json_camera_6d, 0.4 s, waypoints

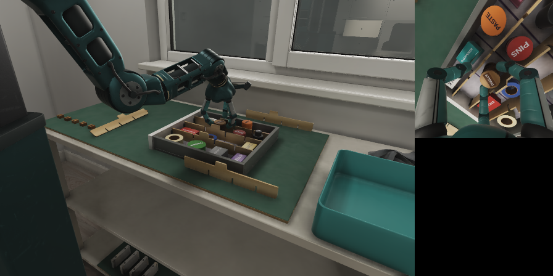R 50 -62 911, 7 80 60, -37 58 -72, 54, tips 0 -35 153, 31 18 153, -31 18 152. Base. Camera 407, 1 -90 -43
{"arm": {"position": [0.050, -0.062, 0.911], "rotation": [0.926, 0.171, -0.337, -0.371, 0.581, -0.724], "gripper": 0.054, "thumb": [0.000, -0.035, 0.153], "index": [0.031, 0.018, 0.153], "middle": [-0.031, 0.018, 0.152]}, "base": [0.000, 0.000, 0.000]}

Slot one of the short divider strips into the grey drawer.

{"arm": {"position": [0.043, -0.099, 0.900], "rotation": [0.926, 0.171, -0.337, -0.371, 0.581, -0.724], "gripper": 0.054, "thumb": [0.000, -0.035, 0.153], "index": [0.031, 0.018, 0.153], "middle": [-0.030, 0.018, 0.152]}, "base": [0.000, 0.000, 0.000]}
